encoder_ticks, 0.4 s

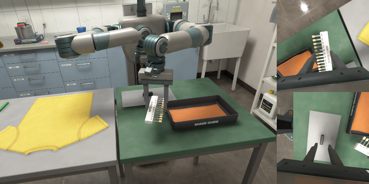R joints 96 28 -85 124 -82 94 9, 465 -77 95, 0 0 -100, 100 -5 0, 46. L joints 96 -2 -90 57 -85 93 37, 701 -79 97, 0 0 -100, -38 -93 0, 63. Torso joints 574. Base. Camera 1315 -240 524, -87 13 -48, 17 98 -5
3138,2367,1078,3454,1114,3113,2151,46,3142,2030,1029,2702,1078,3108,2468,63,574,0,0,2048

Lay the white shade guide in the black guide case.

3128,2343,1071,3452,1100,3106,2172,46,3145,2132,1039,2819,1079,3117,2255,60,574,0,0,2048
